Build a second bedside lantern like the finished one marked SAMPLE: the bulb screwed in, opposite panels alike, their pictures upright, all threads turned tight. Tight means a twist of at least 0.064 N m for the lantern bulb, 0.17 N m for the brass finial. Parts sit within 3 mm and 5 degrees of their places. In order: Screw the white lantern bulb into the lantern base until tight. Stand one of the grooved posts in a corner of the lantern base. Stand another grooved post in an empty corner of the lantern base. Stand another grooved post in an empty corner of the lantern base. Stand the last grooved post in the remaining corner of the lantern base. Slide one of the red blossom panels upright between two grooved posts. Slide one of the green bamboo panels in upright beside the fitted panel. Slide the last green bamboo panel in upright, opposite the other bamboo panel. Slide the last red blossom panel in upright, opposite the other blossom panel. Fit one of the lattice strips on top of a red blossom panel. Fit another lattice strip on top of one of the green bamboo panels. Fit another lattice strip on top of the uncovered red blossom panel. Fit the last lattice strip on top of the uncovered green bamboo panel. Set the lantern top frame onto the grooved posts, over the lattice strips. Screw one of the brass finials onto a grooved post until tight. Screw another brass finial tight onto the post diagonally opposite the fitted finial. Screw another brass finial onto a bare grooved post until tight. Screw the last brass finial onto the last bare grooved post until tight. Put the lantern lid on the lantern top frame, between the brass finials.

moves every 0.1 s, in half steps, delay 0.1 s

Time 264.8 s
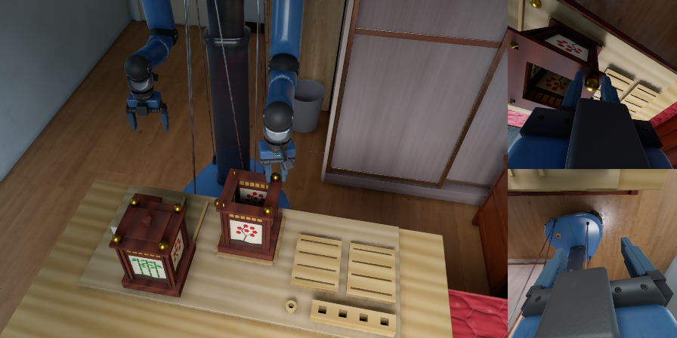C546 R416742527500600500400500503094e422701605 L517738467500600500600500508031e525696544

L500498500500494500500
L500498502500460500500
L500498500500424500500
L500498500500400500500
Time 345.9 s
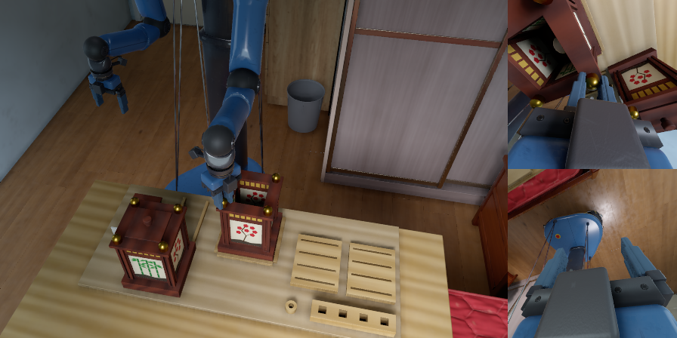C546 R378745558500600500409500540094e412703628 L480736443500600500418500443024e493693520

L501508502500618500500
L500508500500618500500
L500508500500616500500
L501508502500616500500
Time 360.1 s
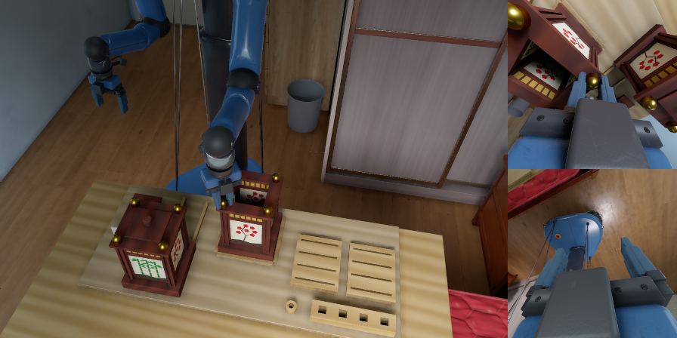C546 R378745558500600500409500540094e412703628 L480737443500600500404500473024e493693520

L501508502501616502500
L501508502501616502500
L500508500500616500500
L500506500500616500500
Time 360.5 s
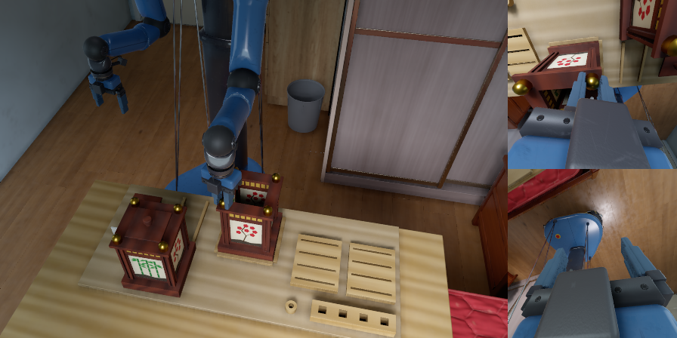C546 R378745558500600500409500540094e412703628 L480737443500600500419500558024e494693520

L501506502500616500500
L501508502500616500500
L500508500500616500500
L500508500500616500500
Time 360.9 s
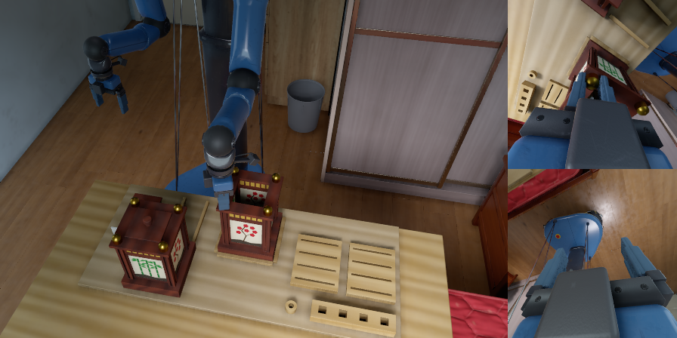C546 R378745558500600500409500540094e412703628 L480737443500600500495500600024e494693520

L500506500500616500500
L500506500500616500500
L500506500500616500500
L500506500501612502500
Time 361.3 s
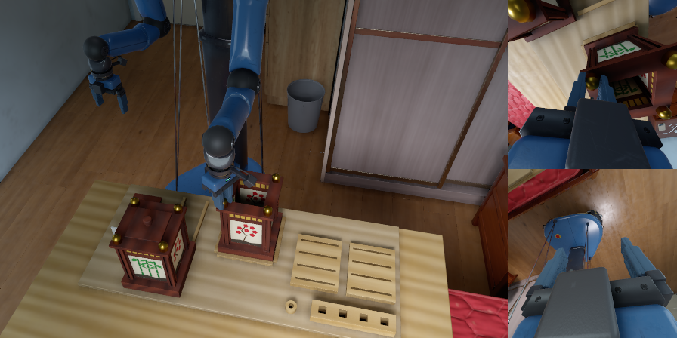C546 R378745558500600500409500540094e412703628 L480737443500600500574500567024e493693520

L500506500501588502500
L500506500500562500500
L500506500500532500500
L500506500501510502500
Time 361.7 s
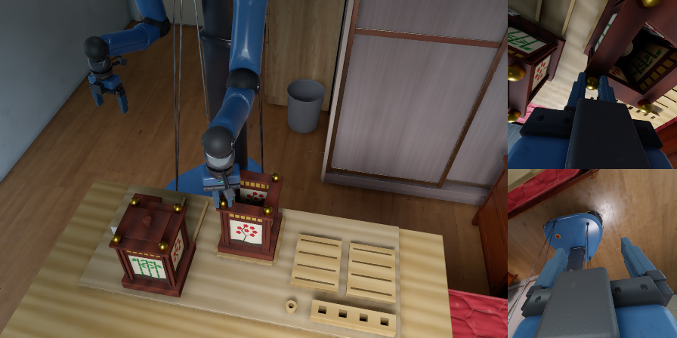C546 R378744558500600500409500540094e412703628 L480737443500600500600500505024e493693520

hold
hold
L501506502500498500510
L501506502500498500507
hold
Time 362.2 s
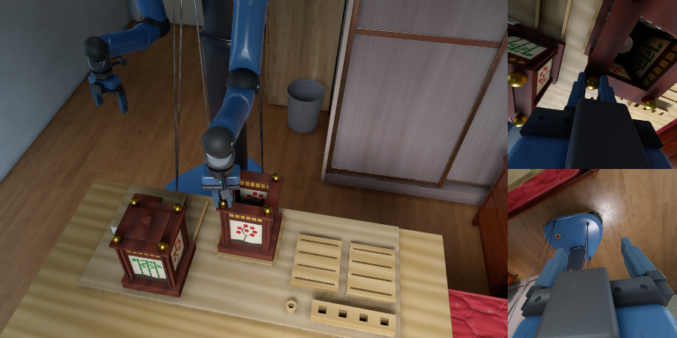C546 R378744558500600500409500540094e412703628 L480737443500600500600500501024e493693520

hold
L500500500500496500500
L500498500500474500500
L500498500500446500500
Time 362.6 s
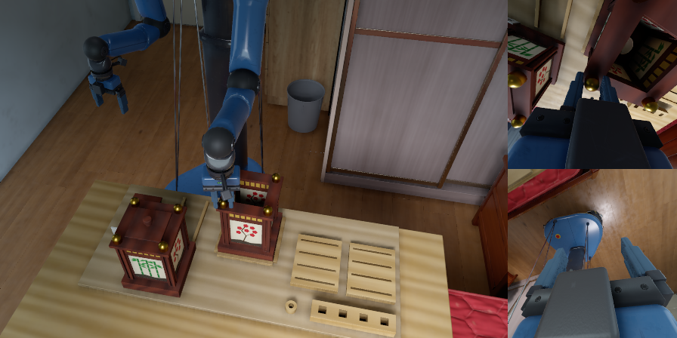C546 R378745558500600500409500540094e412703628 L480738443500600501600500502031e494693521

L500498500500418500500
L500498500500398500500
L500498500500388500500
L500498500500386500500
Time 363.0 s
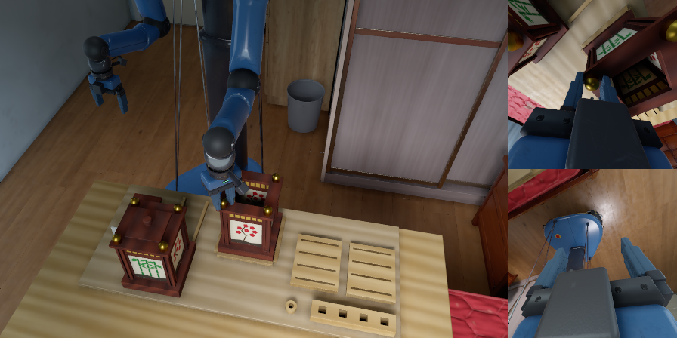C546 R378744558500600500409500540094e412703628 L480738443500600500582500558031e494693520

L500498500500386500500
L501498502500388500500
L501498502500388500500
L500498500502388499500
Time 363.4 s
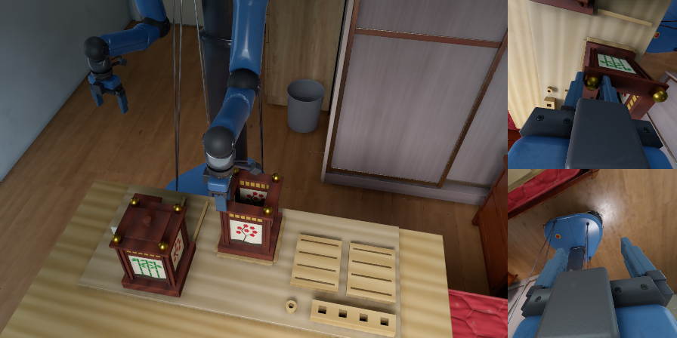C546 R378745558500600500409500540094e412703628 L480737443499600500508500600031e494693521

L500498500502388499500
L500498500500386500500
L500500500500386500500
L500500500500388500500
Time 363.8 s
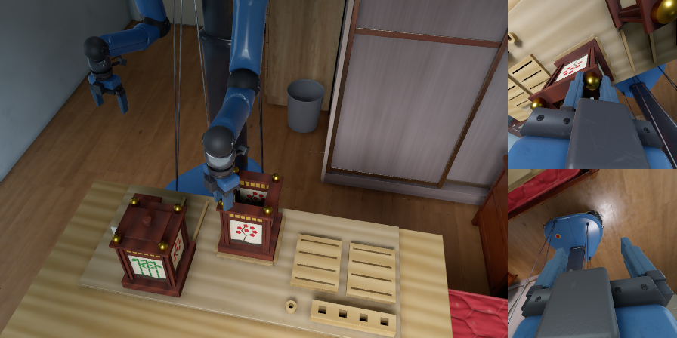C546 R378745558500600500409500540094e412703628 L480737443500600500429500570031e494693521

L500498500500388500500
L500498500500392500500
L500500500500412500500
L500500500500440500469
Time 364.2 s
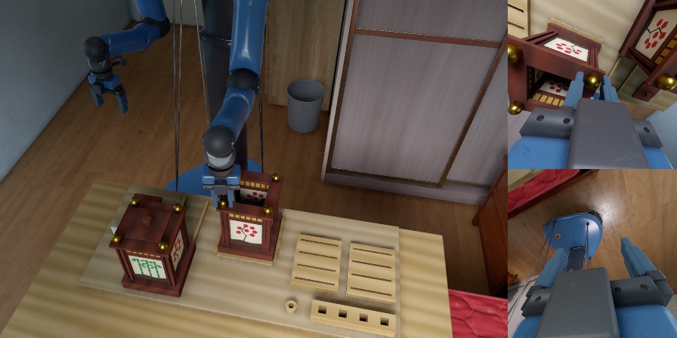C546 R378745558500600500409500540094e412703628 L480737443500600500400500492031e494693521

L500500500500470500500
hold
hold
hold
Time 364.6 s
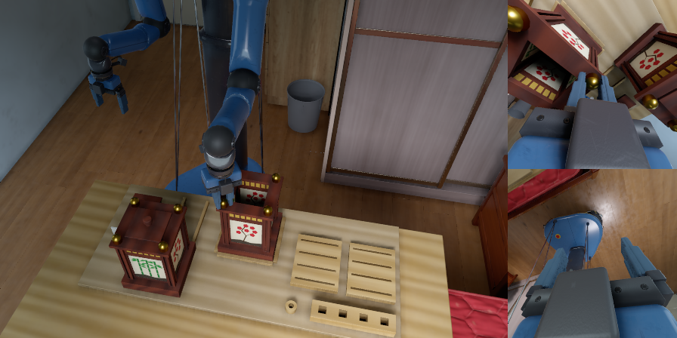C546 R378745558500600500409500540094e412703628 L480737443500600500406500465024e494693521

hold
L501500502500506500500
L501502502500544500500
L500504500500584500500
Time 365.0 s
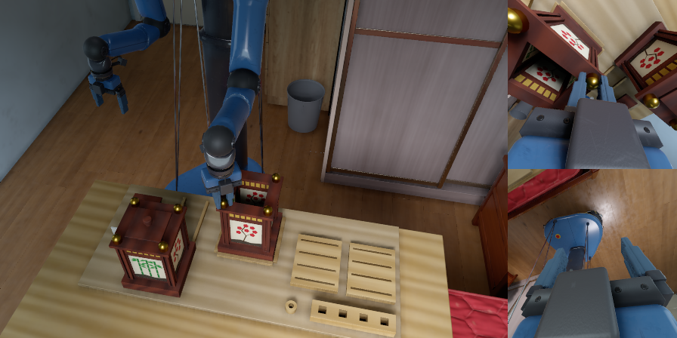C546 R378745558500600500409500540094e412703628 L480737443500600500404500471023e494693521

L500504500500600500500
L500506500500604500500
L500508500500604500500
L500508500500604500500
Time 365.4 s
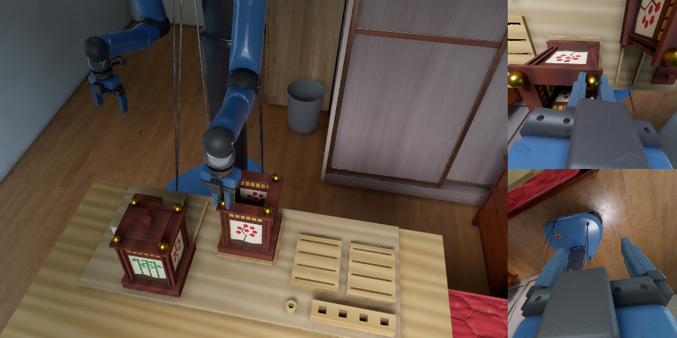C546 R378745558500600500409500540094e412703628 L480737443500600500411500545023e494693520

L501508502500604500500
L501508502500604500500
L501508502502604499500
L501506502502604499500
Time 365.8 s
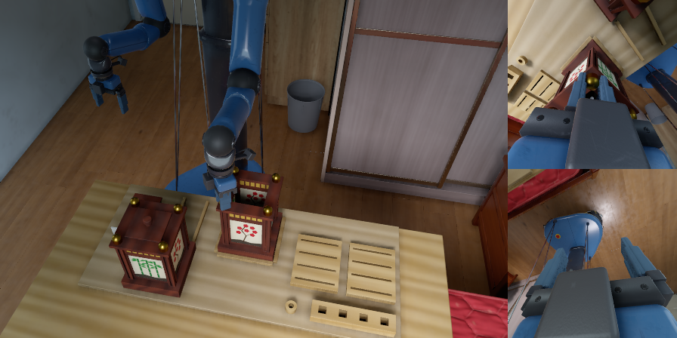C546 R377745558500600500409500540094e412703628 L480737443499600500470500595023e494693521

L500506500500606500500
L500506500500606500500
L501506502500606500500
L501504502500606500500
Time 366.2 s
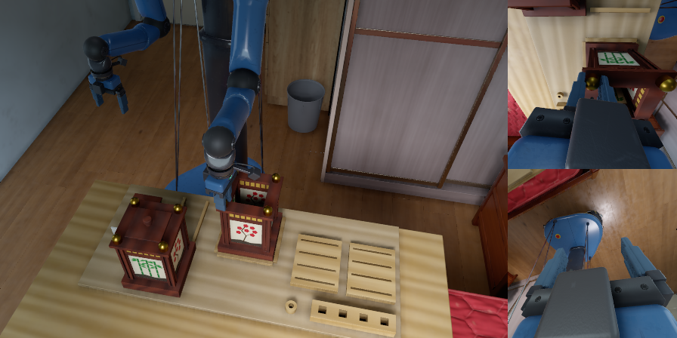C546 R378745558500600500409500540094e412703628 L480737443500600500546500589024e494693520

L501504502500608500500
L500504500500604500500
L501502502500584500500
L501502502500564500500
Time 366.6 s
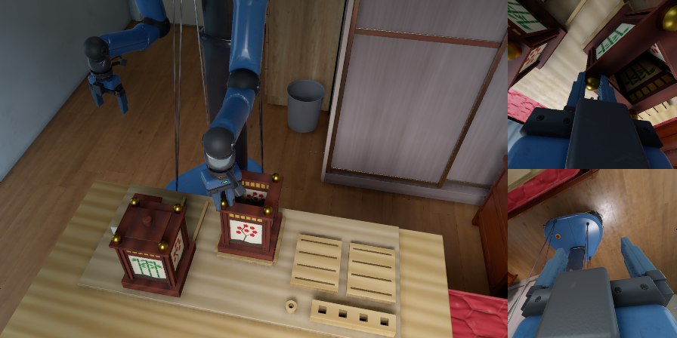C546 R377745558500600500409500540094e412703628 L480738443500600500595500531025e494693520

L500502500500544500500
L500502500501528502500
L500502500501514502500
L500502500500506500500
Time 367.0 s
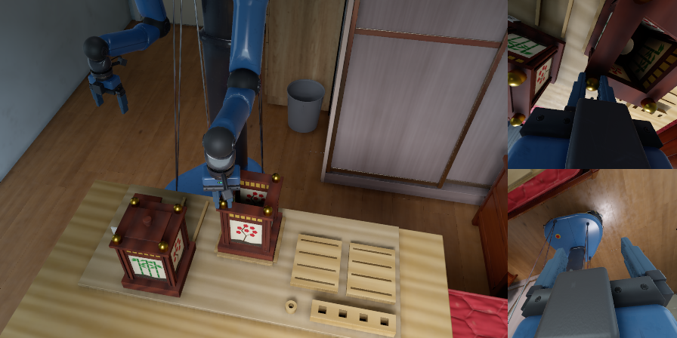C546 R378744558500600500409500540094e412703628 L480738443499600500600501503023e494693521

hold
hold
L500502500500500500512
hold
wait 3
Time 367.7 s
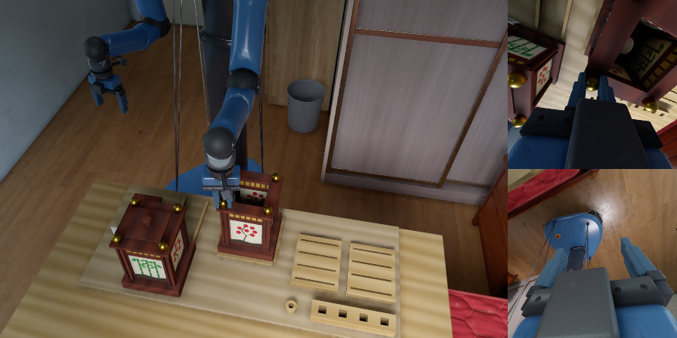C546 R378745558500600500409500540094e412703628 L480738443499600500600501501028e494693521

hold
L500492500
L501482502
L496468502500496500505
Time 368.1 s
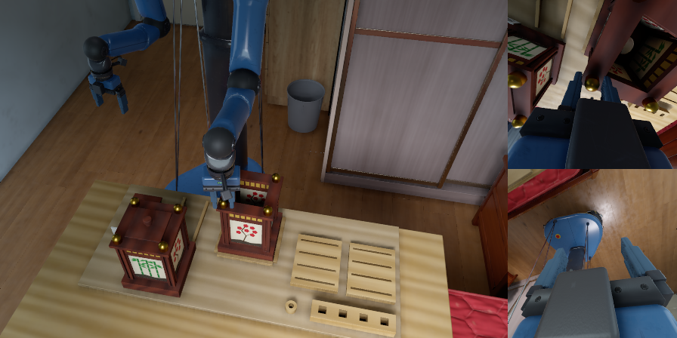C546 R378745558500600500409500540094e412703628 L480738443499600500600501501035e494693520

L492456501501492502500
L480460504502480504500
L465472509501464506500
L447480514501448508500
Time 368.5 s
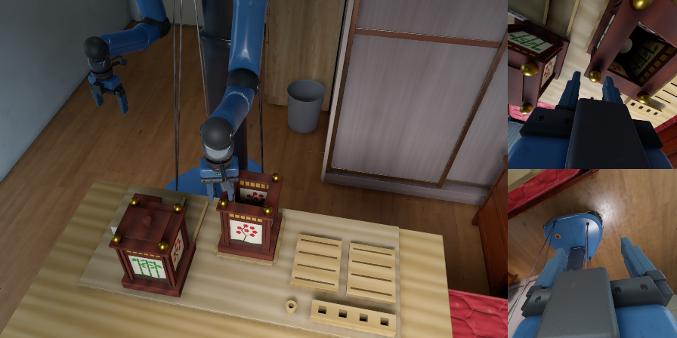C546 R378745558500600500409500540094e412703628 L478730444498600500600502509040e493692519

L430482520500432511500
L419486524501420513500
L414494529503412516500
L411504530504408520500
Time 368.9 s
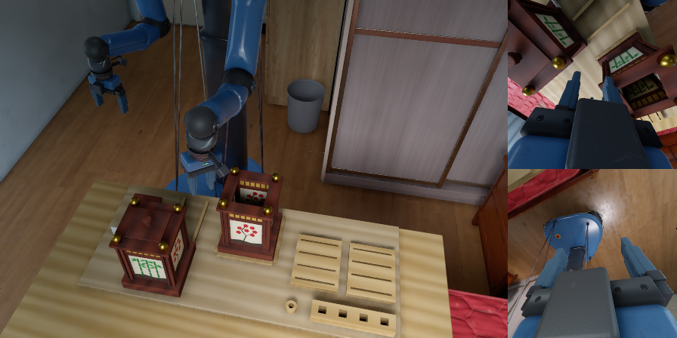C546 R378745558500600500409500540094e412703628 L463726448490600498582509556040e489694522

L412516534508408523500
L414526538509410525500
L417538540509408525500
L422550541508410523500
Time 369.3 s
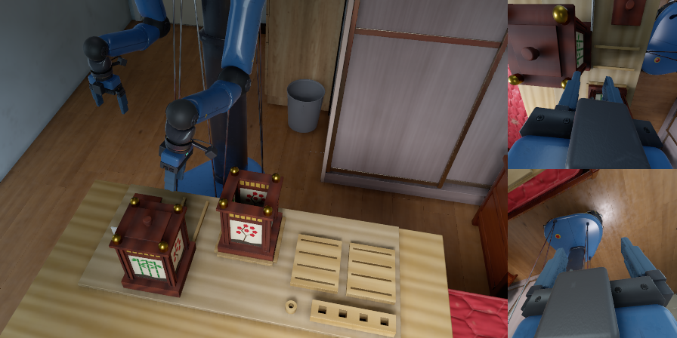C546 R377745558500600500409500540094e412703628 L443729455478597491525514596040e486697530

L429558542507416521500
L434566544508420518500
L440570542505422515500
L446574541503426512500
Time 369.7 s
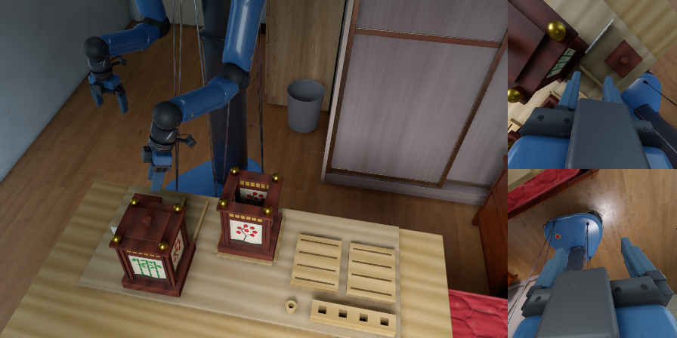C546 R378745558500600500409500540094e412703628 L427741464473594480459507591040e486701542

L452578540503432507500
L458580540503436503500
L462578538503438503500
L467570534503446503500
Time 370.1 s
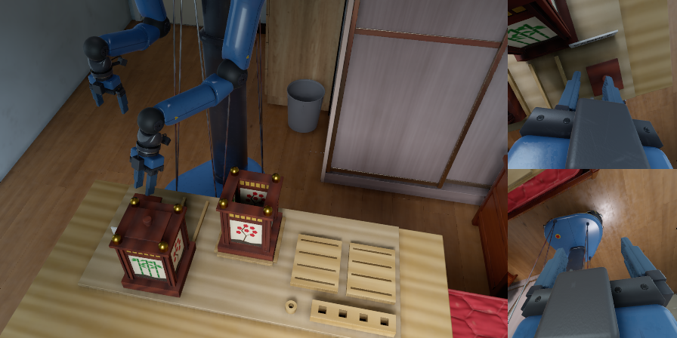C546 R378744558500600500409500540094e412703628 L416759474481593470418502557040e483702548

L473558529503458501500
L481540521503468501500
L489524514501480502500
L494512507501490502500
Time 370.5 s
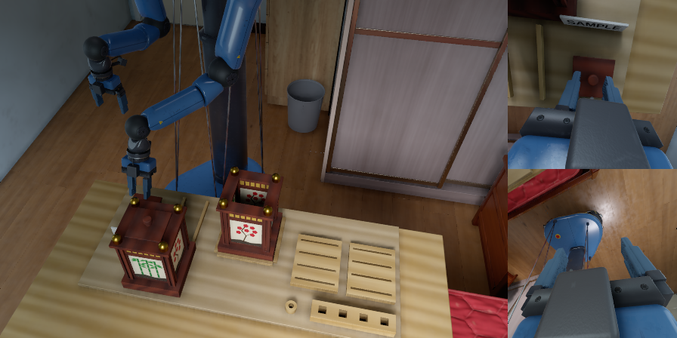C546 R377745558500600500409500540094e412703628 L409772480491594467403500526040e477700547

hold
hold
L500500500500500500500
hold
hold
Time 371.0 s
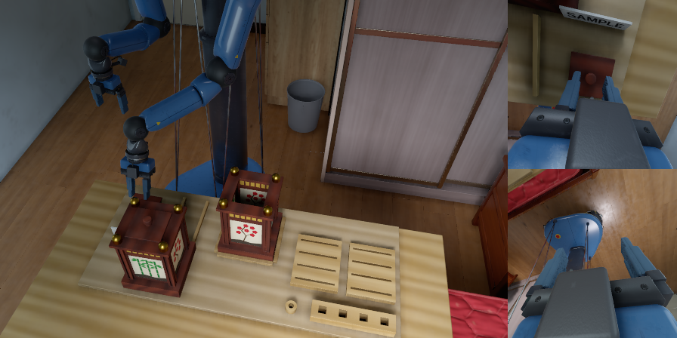C546 R378745558500600500409500540094e412703628 L409774481492594467402500521040e476700547

L501510502
L501524502
L501540502
L500548500500498500500
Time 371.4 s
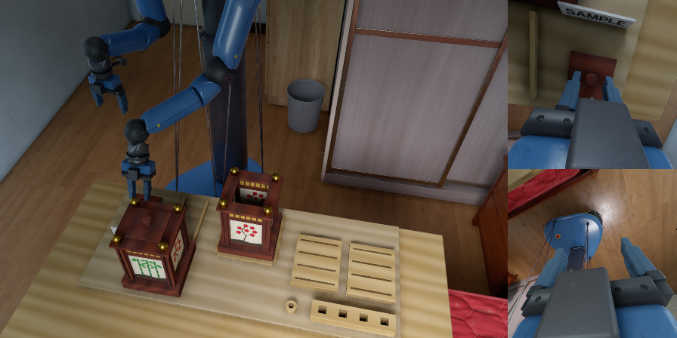C546 R378745558500600500409500540094e412703628 L409778481492594467402500521040e475700546

L500540500
L500526500
L500512500
hold
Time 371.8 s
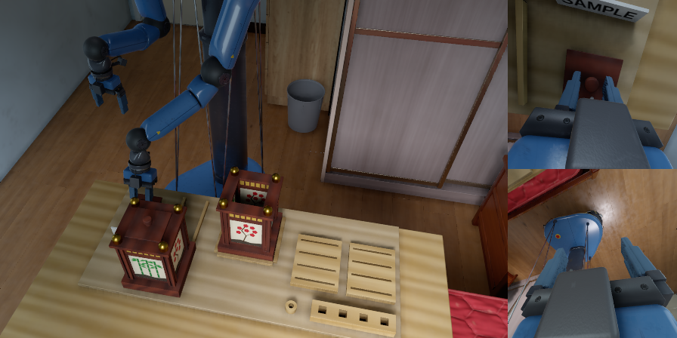C546 R377745558500600500409500540094e412703628 L408786481493594467402500520040e472698544

hold
L501500502500500500460
hold
hold
hold
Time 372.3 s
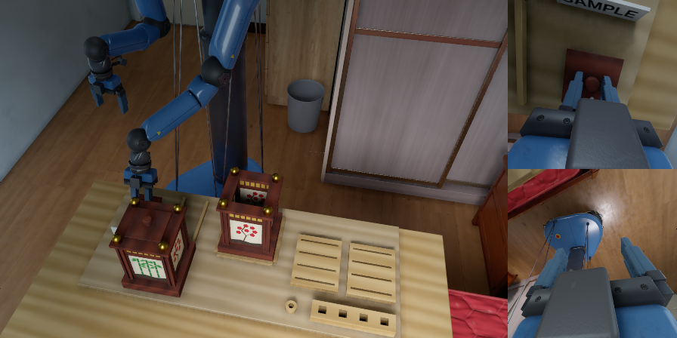C546 R378745558500600500409500540094e412703628 L409786481493594466402500520026e472698544

hold
hold
L500496500
L501488497
L507474495
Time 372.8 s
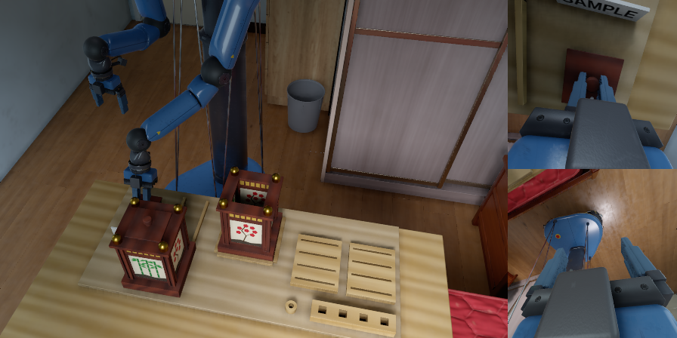C546 R378745558500600500409500540094e412703628 L409785481493594467402500520022e472698544

L521454484496500502500
L536436473494500502500
L547426467493500505500
L550418461492500506500
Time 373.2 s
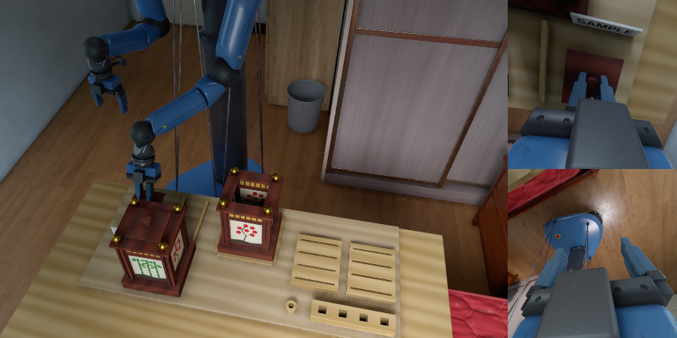C546 R377745558500600500409500540094e412703628 L414774477491593464402498521022e478701547

L554414459492500506500
L557416460491500504500
L561418460493500503500
L564422461493500503500
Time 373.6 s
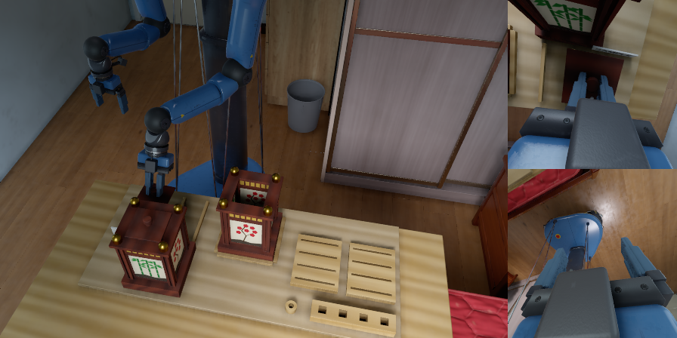C546 R378745558500600500409500540094e412703628 L427755468487590459402495521022e488704551

L567424464494500501500
L574426465493500499500
L577430466
L580436469497500497500
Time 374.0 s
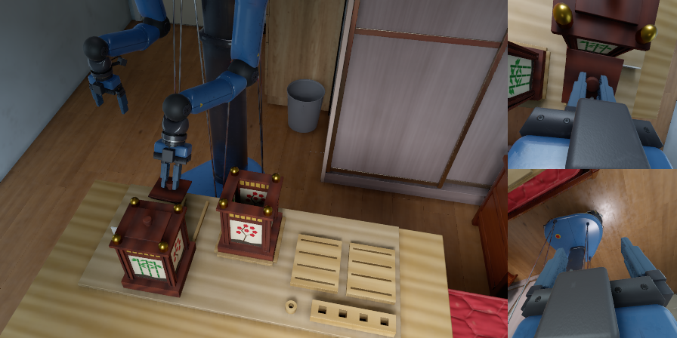C546 R378745558500600500409500540094e412703628 L442738460486588454403495522022e493704553

L586442471
L591448473500498496500
L598458479502498495500
L602466484504500494500
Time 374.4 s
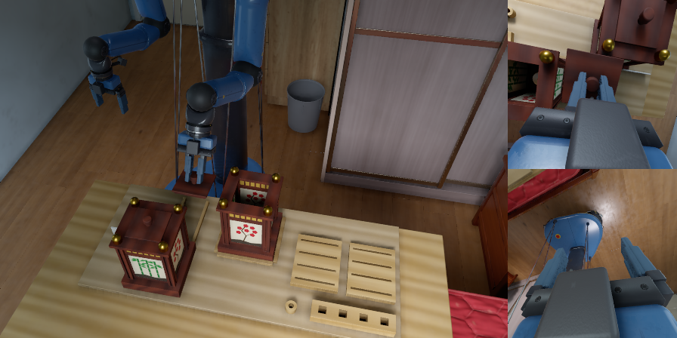C546 R377745558500600500409500540094e412703628 L462726454488588454402498522022e496704551

L604478489508500494500
L605490496513500494500
L600502500514500496500
L590512502514500496500
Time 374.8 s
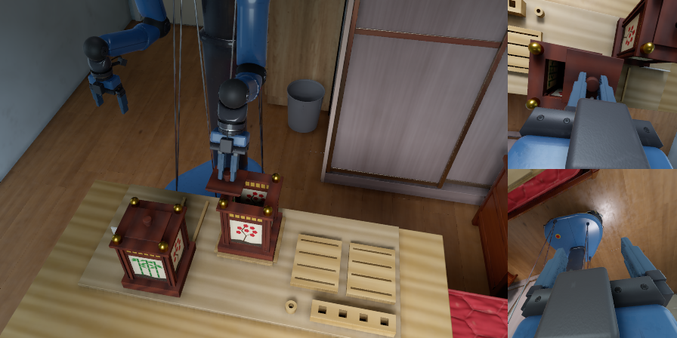C546 R378745558500600500409500540094e412703628 L485722453490591460403499522022e499704548

L564526503511500495500
L538538501
L516538502
L503528503
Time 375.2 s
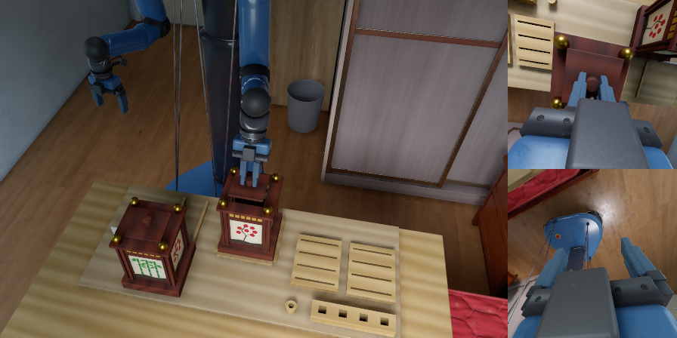C546 R378745558500600500409500540094e412703628 L498729453492594466403500522022e502704547

L499516503502500499500
hold
hold
hold
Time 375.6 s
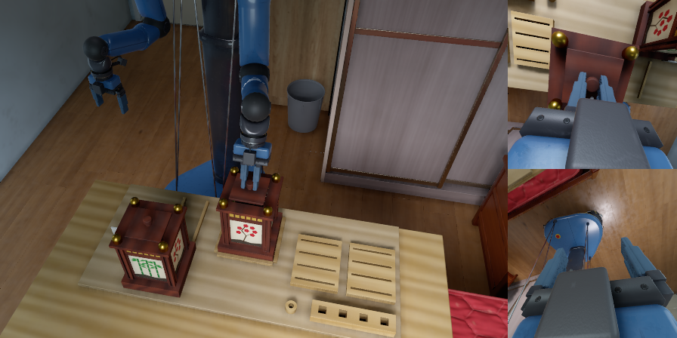C546 R378745558500600500409500540094e412703628 L498732453492594467403500522022e502704548

L503502501
L503506503
L503512503
L503512501
L501510502
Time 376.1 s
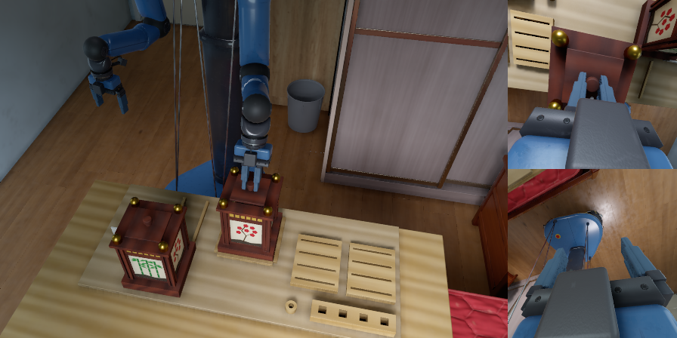C546 R378745558500600500409500540094e412703628 L498733454492594467403500522022e502704549

L500508500
L500506500
hold
hold
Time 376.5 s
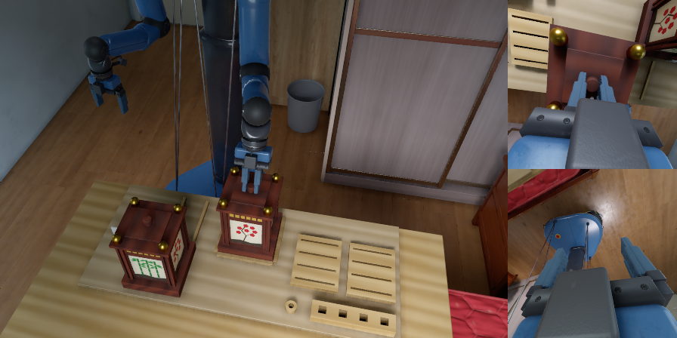C546 R378745558500600500409500540094e412703628 L499735454492594467403500522022e502704549

L500502500500498500518
hold
hold
L500500500
hold
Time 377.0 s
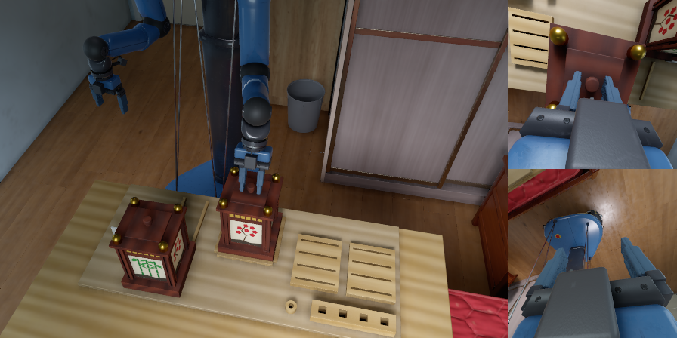C546 R378745558500600500409500540094e412703628 L499736454493594467402500522040e502704549

hold
L500494500
L500484500
L500472504
L500460511
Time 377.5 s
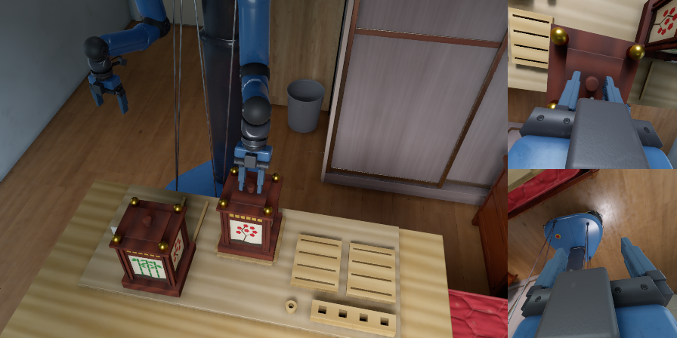C546 R378745558500600500409500540094e412703628 L499734454493594467402500522040e502704549

L500454526
L502458549
L502462569
L502460580
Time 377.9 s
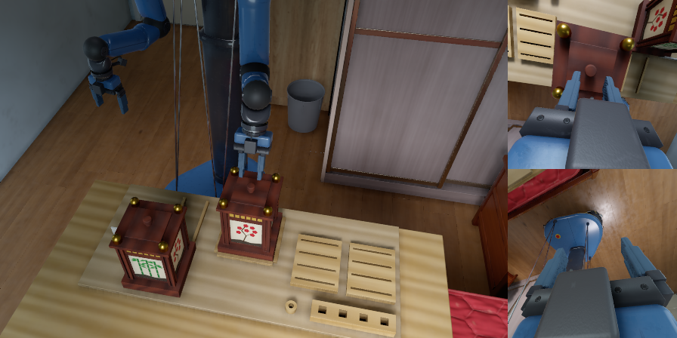C546 R378745558500600500409500540094e412703628 L499725460493594467402500522040e502705552

L501462578
L502468569
L501476552
L501484532
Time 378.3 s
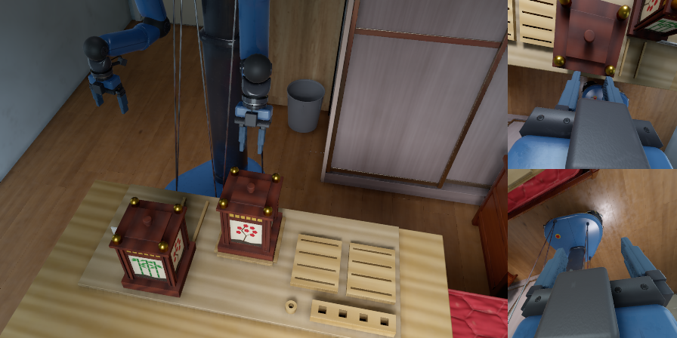C546 R378745558500600500409500540094e412703628 L499717477493594466402500522040e502706563

L501492517
hold
hold
hold
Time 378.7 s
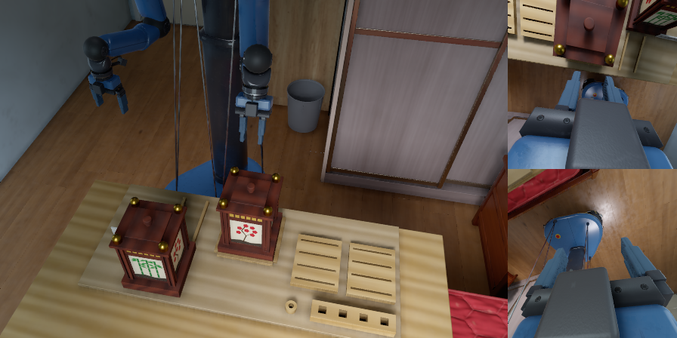C546 R378745558500600500409500540094e412703628 L499714481493594467402500522040e502706566

hold
hold
hold
hold
